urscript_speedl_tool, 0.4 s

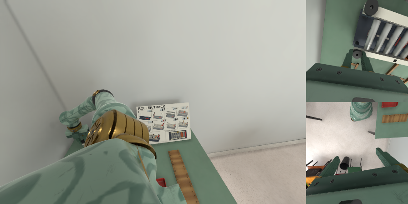R 377 85 -135, 0 100 0, -31 0 95, 110. L -474 589 451, 0 100 0, 95 0 30, 25. Base. Head 72 32. Camera 1500, 0 52 85, 100 0 0

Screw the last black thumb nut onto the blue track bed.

speedl(in_tool([0.000, 0.000, 0.000, 0.00, 0.00, 0.00]), a=5) # right
rq_move(0) # right
speedl(in_tool([-0.001, -0.001, -0.002, 0.00, 0.00, 1.99]), a=5) # left
rq_move(255) # left
set_base([0.000, 0.000, 0.000])
set_head([0.00, 0.00])
